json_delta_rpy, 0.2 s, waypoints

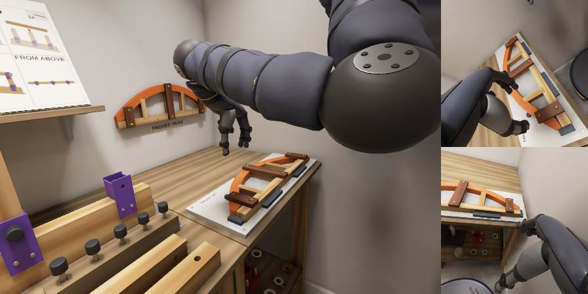R 267 37 131, -16 34 -93, 86 51 4, 96, tips 15 -12 123, 21 106 124, 4 106 125, -13 107 122, -28 104 102. L 130 451 182, 0 0 -100, -80 60 0, 60, tips 15 -9 125, 24 -84 125, 7 -84 125, -10 -40 66, -22 -39 59. Camera -374 466 327, 96 4 -28, 2 -100 -7

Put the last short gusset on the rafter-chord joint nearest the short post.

{"done": true}
